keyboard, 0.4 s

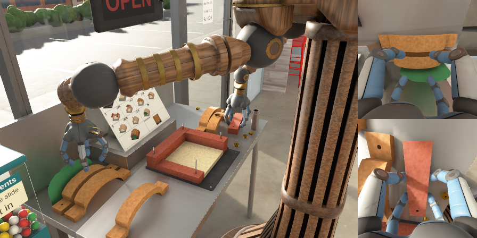R 312 743 1486, -4 100 2, 41 3 -91, 74, tips 0 -47 178, 47 2 178, 2 47 178, -45 -2 178. L -398 629 956, 0 100 0, 25 0 -97, 92, tips 0 56 179, 56 0 179, 0 -56 179, -56 0 179. Base. Camera 787, -2 43 90, 100 4 0

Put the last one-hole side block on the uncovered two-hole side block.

R> a12 r85 s8 q2 x14 index 1 -3 0 ring 0 1 1 L> x1
